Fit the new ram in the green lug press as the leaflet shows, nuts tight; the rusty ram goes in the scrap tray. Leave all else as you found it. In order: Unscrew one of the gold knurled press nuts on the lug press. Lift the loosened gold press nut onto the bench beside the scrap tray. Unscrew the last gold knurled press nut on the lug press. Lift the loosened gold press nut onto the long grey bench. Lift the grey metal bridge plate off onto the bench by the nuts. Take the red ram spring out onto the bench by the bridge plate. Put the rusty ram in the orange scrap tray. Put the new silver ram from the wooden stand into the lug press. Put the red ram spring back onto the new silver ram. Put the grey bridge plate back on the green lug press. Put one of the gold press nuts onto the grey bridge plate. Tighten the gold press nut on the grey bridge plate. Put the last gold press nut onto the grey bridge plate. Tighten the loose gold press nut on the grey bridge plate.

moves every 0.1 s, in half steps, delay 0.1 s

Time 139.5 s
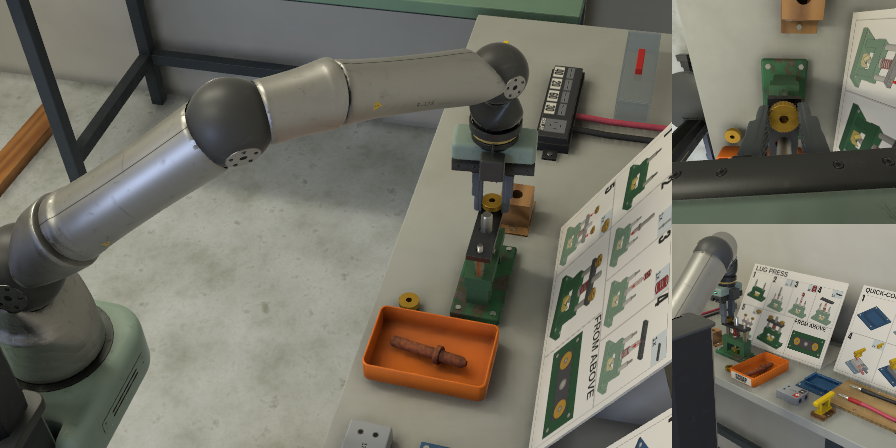C545 R535756509500600500595500470027e455679470

R500500500500608500500
R500500500500608500500
R500500500498608501500e493494518
R500500500498608501500
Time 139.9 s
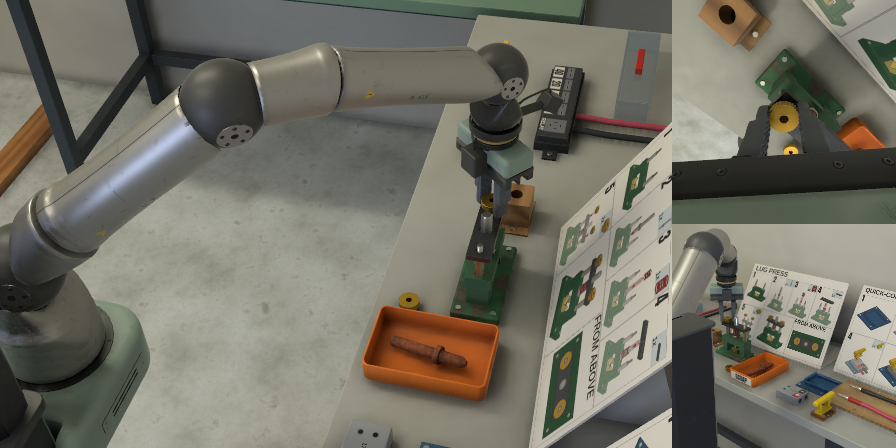C545 R535756509500600500542500409027e454676476

R500500500500608500500
R500500500500604500500
R500500500498590501500
R500500500498576501500
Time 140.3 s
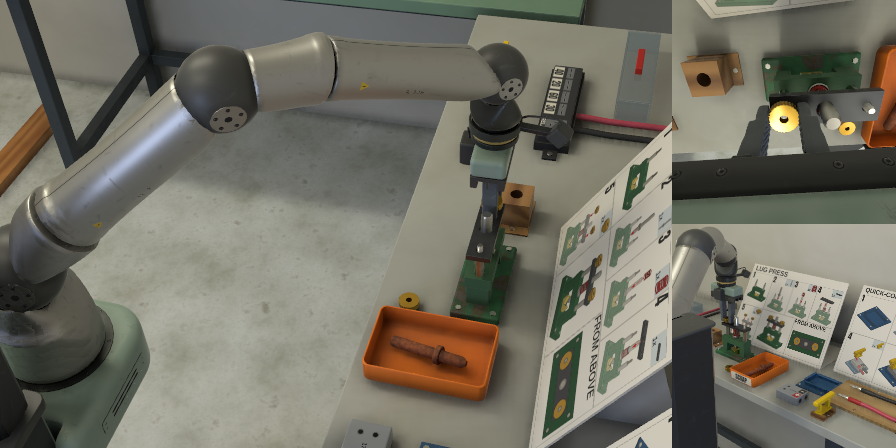C545 R535756509500600500464500407027e452675481

R500500500500570500500
R500500500500566500500e497498508
R500500500500498500500
hold
